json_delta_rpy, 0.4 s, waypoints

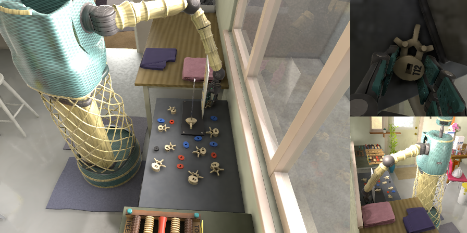R 342 -797 26, -23 9 -97, 38 92 0, 41. Base. Camera -929 -953 1171, 65 22 -72, 33 -95 0

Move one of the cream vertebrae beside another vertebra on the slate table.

{"arm": {"position": {"x": 2.5, "y": -2.1, "z": 18.6}, "grip": 0.33}, "base": {"forward": 0.1, "left": 0.0, "turn_left": 0.0}}
